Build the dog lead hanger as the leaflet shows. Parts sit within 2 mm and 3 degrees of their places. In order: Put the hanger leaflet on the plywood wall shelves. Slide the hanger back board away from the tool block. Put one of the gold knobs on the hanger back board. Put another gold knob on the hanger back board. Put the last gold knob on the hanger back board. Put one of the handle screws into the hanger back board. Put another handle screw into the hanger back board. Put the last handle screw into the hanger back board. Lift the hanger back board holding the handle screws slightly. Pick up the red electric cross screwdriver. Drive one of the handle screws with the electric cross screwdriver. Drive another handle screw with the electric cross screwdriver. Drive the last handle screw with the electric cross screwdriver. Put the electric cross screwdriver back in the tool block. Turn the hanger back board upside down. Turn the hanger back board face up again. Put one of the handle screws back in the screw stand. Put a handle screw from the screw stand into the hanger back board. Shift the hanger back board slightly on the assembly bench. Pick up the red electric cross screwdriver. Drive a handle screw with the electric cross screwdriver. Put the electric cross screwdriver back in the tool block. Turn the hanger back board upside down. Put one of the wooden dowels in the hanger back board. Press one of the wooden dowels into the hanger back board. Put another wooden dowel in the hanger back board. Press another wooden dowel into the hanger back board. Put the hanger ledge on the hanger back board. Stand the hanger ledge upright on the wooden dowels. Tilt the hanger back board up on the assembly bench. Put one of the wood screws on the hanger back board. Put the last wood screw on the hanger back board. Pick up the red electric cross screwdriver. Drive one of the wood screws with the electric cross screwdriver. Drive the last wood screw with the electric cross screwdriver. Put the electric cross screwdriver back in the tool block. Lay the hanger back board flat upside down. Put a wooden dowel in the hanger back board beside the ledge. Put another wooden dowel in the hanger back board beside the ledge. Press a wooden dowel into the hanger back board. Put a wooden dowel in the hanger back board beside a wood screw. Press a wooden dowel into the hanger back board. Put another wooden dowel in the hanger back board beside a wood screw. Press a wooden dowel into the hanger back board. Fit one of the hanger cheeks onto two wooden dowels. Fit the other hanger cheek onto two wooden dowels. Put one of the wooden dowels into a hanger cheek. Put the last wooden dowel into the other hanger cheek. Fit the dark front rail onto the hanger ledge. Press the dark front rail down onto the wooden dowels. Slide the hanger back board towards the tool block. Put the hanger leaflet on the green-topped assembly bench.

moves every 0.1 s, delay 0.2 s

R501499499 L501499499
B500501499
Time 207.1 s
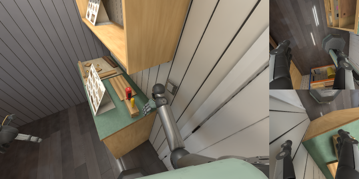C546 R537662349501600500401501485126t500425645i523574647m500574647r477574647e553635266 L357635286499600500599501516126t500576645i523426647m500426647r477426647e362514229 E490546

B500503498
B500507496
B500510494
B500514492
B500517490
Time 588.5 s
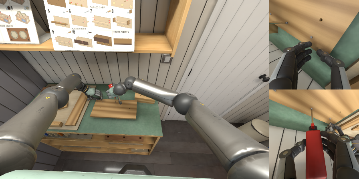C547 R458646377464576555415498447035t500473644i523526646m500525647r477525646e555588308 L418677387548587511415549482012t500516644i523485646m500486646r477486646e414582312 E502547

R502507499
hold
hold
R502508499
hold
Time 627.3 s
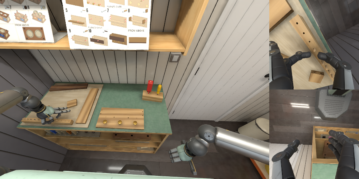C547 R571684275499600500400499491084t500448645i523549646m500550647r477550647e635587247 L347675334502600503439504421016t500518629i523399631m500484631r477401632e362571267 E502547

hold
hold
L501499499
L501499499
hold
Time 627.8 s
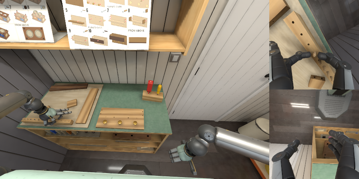C547 R571684275499600500400499491084t500448645i523549646m500550647r477550647e635587247 L347680334502600503439504421016t500518629i523399631m500484631r477401632e363574269 E502547

hold
Lt500496500i500498498m500504500r500496497
Lt500495500m500505500
Lt500495500m500505500
L501499500t500496500m500505500
Lt500496500m500505500
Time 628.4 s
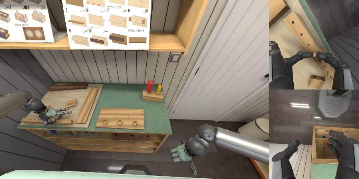C547 R571684275499600500400499491084t500448645i523549646m500550647r477550647e635587247 L347681334502600503439504421011t500516629i523400631m500487631r477399631e363574269 E502547

L501499499t500501499m500501499
Lt500499498i500499499m500503498r500502502
Lt500498497i500502502m500505496r500506505
Li500505504m500504497
Lt500497499i500505504m500505498r500506505
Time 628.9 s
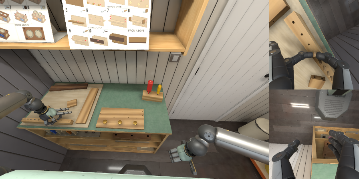C547 R571684275499600500400499491084t500448645i523549646m500550647r477550647e635587247 L347681334502600503439504421005t500513629i523401632m500491630r477398630e363574269 E502547

L501495499i500505504r500506505
L501490499i500504503r500506505
L501483499
L501478498
L502477499
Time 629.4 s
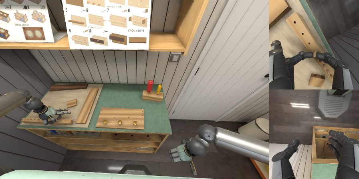C547 R571684275499600500400499491084t500448645i523549646m500550647r477550647e635587247 L348678334502600503439504421004t500513629i523407637m500491630r477407637e363573269 E502547

L505482500499501500500
L511487502
L519492503500501500500i500501501e500496502
L529491505500501500500e500495502
L539490506500502500500
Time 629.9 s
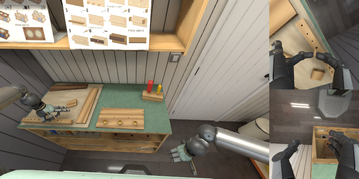C547 R571684275499600500400499491084t500448645i523549646m500550647r477550647e635587247 L351669335502600502438503422004t500513629i523408638m500491630r477409639e361569267 E502547

L549490505500503500500
L554493503500503500500
L557497500500503500500
L556500497500503500500
L557502496500503500500
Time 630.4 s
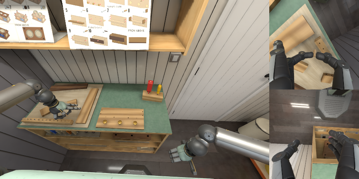C547 R571684275499600500400499491084t500448645i523549646m500550647r477550647e635587247 L374666338502600503435503424004t500513629i523410639m500491630r477409639e361569268 E502547

L558503496500503499500
L559504498500504499500e514510521
L557505500500504500500e517506527
L558505503500503500500e521504532
L556506504500503500500e524505533
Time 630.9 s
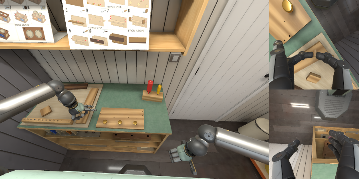C547 R571684275499600500400499491084t500448645i523549646m500550647r477550647e635587247 L405668337503600503430504429004t500513629i523410639m500491630r477409639e366574275 E502547

L556506505500503500500e527503534
L557506504500503500500e531505534
L556506504500503500500e535501535
L556507504500503500500e538503533
L557506505500503500500e541502532
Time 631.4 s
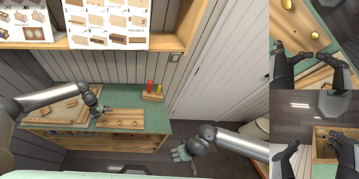C547 R571684275499600500400499491084t500448645i523549646m500550647r477550647e635587247 L436671339503600502426503433004t500513629i523410639m500491630r477409639e379576292 E502547

L556506503500503500500e543502529
L555506504500503499500e545504525
L556506504500503499500e547508521
L552507503500503500500e547509517
L543509502501503500500
